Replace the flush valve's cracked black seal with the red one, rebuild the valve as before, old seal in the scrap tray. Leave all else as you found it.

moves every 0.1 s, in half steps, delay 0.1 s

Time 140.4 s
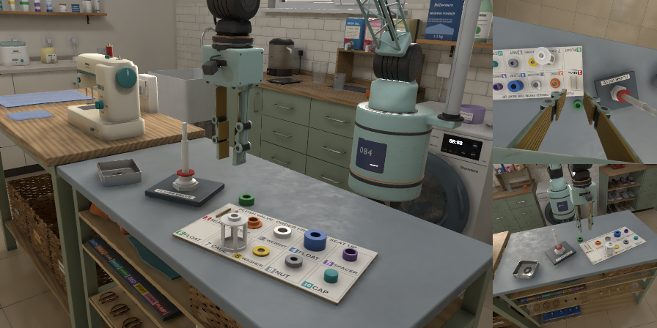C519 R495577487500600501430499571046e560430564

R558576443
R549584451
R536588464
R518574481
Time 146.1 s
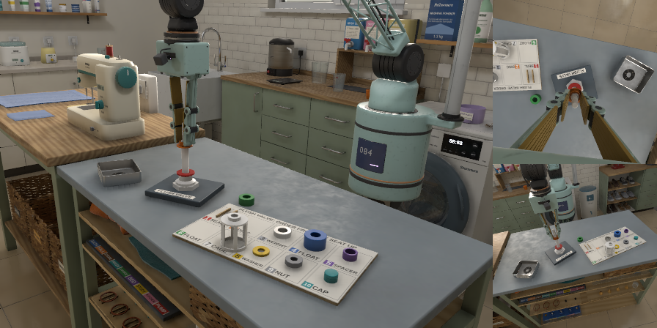C519 R461576522500600500429500571028e542431582

R500560500498502501500
R500556500
R500550500
R500538500
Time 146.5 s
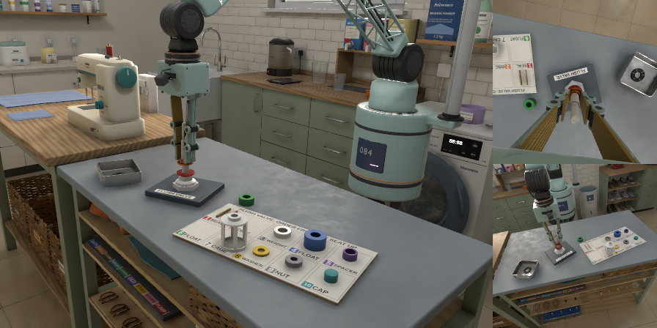C519 R461589522500600500430500571028e539436580

R500526500
hold
hold
hold
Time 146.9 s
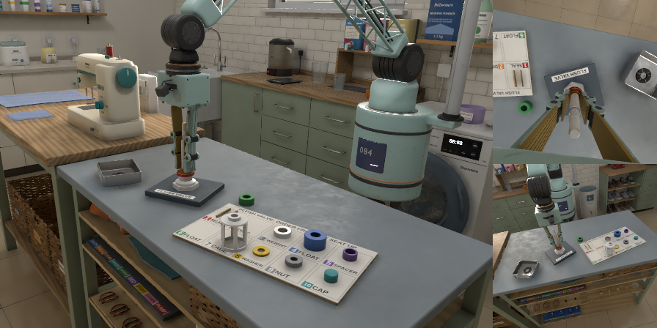C519 R461594522500600499430500571028e537438579

R502502499500500500511
hold
hold
hold
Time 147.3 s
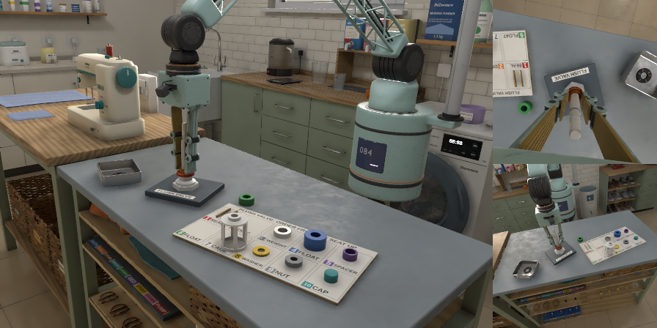C519 R461594522500600500430500571039e537439579

R500496500
R500476500
R500450500
R498418501
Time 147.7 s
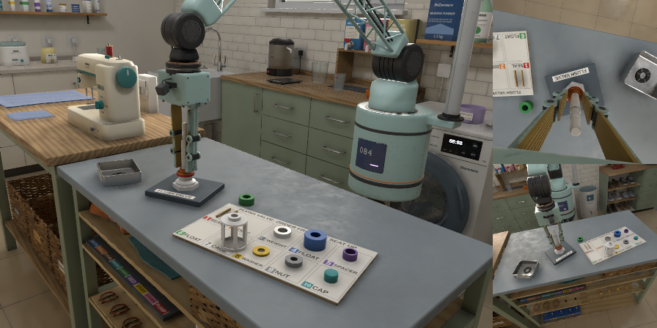C519 R461592522500600499430500571039e538438579

R500398500
R501386502
R502384499502500499517
R511392488
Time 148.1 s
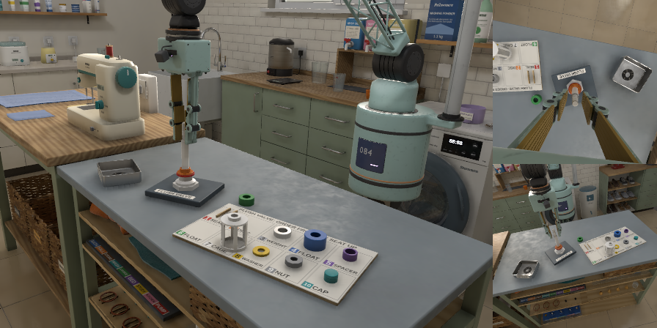C519 R461570522499600499430500571039e543429584

R527408472
R553442449
R571484434
R583520422
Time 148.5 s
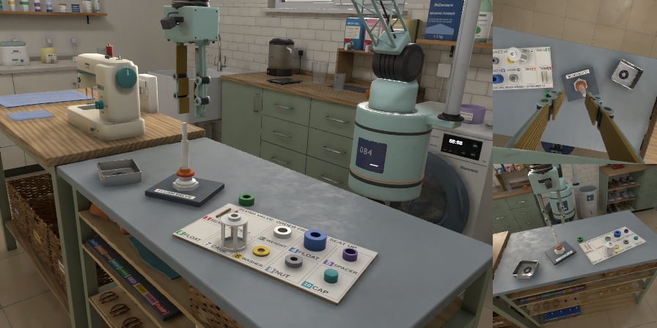C519 R468554515499600499430500571056e551421585

R581534423
R578546425
R575552429
R576556431
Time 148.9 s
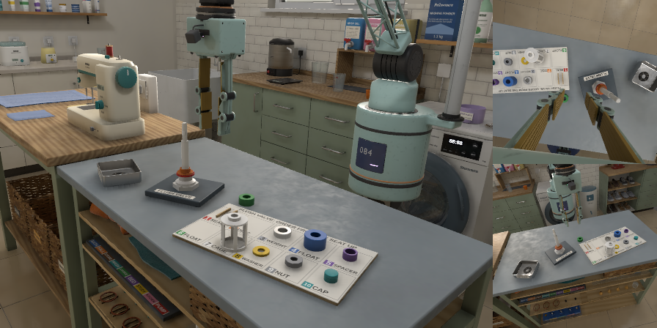C519 R485562500499600501430499571056e559422575

R574556430
R574556430
R574554430
R574554430
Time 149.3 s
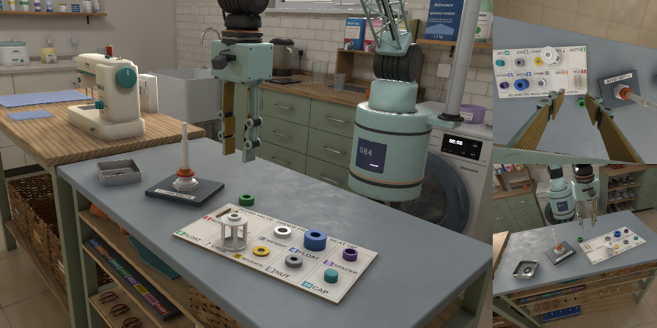C519 R500573485499600501430499571056e564427564

R574556430
R574554430
R571556434
R561570441
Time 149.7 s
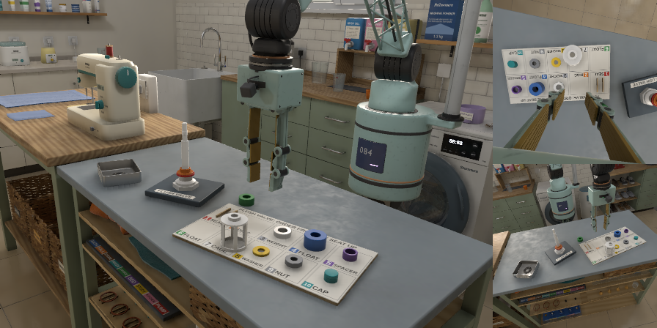C519 R515585471499600501430499571056e570433553

R550582453
R529578471
R514560488
R502530499
